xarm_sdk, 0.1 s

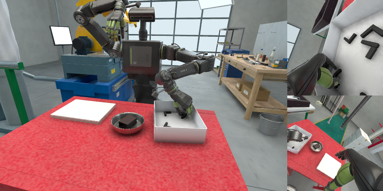R 356 -57 390, 0 0 -100, 100 0 0, 96, tips 15 -12 123, 21 106 124, 4 106 125, -13 107 122, -28 104 102. L 484 325 20, -30 16 -94, -47 -88 0, 13, tips 14 -27 124, 15 -66 126, 6 -44 74, -10 -40 66, -21 -39 60. Camera 1216 278 399, -91 -20 -36, -22 97 1
right.set_servo_cartesian([356.4, -57.4, 390.0, -179.9, 0.1, 90.0])
right.set_gripper_position(850)
right.move_thumb(14.9, -12.0, 123.1)
right.move_index(21.1, 105.6, 124.2)
right.move_middle(3.9, 106.3, 125.3)
right.move_ring(-12.6, 106.7, 121.6)
right.move_little(-28.2, 104.3, 102.2)
left.set_servo_cartesian([484.0, 325.5, 20.1, 179.9, 19.9, -28.2])
left.set_gripper_position(115)
left.move_thumb(14.5, -27.1, 124.2)
left.move_index(15.3, -66.3, 125.5)
left.move_middle(6.4, -43.8, 74.0)
left.move_ring(-10.0, -40.2, 66.0)
left.move_little(-21.1, -39.1, 59.5)

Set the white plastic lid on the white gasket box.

right.set_servo_cartesian([356.7, -57.5, 389.9, -180.0, 0.1, 90.0])
left.set_servo_cartesian([484.2, 325.3, 20.1, 179.9, 19.9, -28.2])
left.set_gripper_position(54)
left.move_thumb(14.5, -32.1, 124.3)
left.move_index(15.3, -61.3, 125.5)
left.move_middle(6.4, -44.0, 74.0)
left.move_ring(-10.1, -40.2, 65.4)
left.move_little(-21.7, -39.2, 59.0)
